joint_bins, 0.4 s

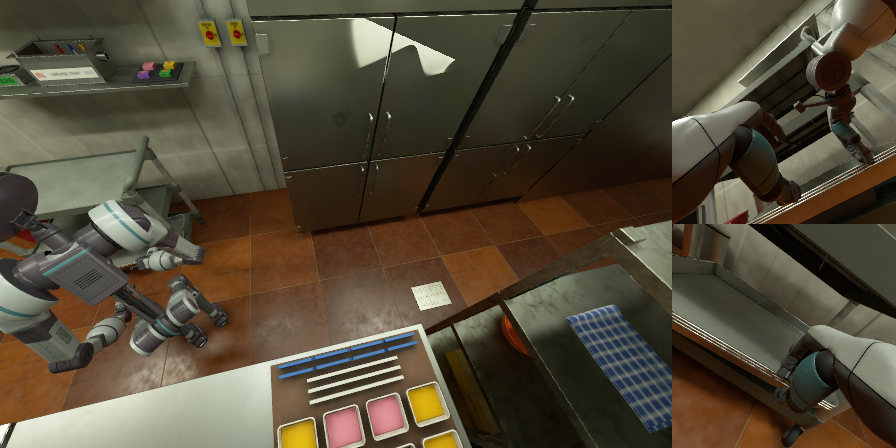R joints 36 12 -41 82 -41 -65 89, 602 -91 276, 17 -10 -98, 84 -51 20, 17, tips 21 39 153, 30 76 154, 6 77 155. L joints 25 23 -31 66 8 62 8, 516 137 343, 80 -49 -35, -30 19 -94, 78, tips 21 -8 153, 30 -107 155, 6 -107 155. Torso joints 285. Base. Camera -967 -347 1941, 35 -45 -82, -77 -64 3

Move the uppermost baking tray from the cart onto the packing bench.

129 128 130 132 130 126 123 40 128 128 128 128 129 128 128 128 128 131 127 128 125 128 129 129 168 128 128 128 128 128 128 128 128 128 128 128 128 128
